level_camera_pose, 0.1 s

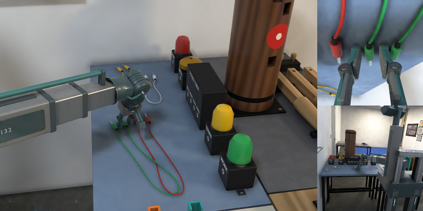R -115 773 1088, -22 91 36, -86 0 -51, 28. Base. Camera 792, 1 54 84, 100 -1 0
R471693522478591536414500449028 B500500500

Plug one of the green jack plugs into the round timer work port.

R471693522478591536414500449000
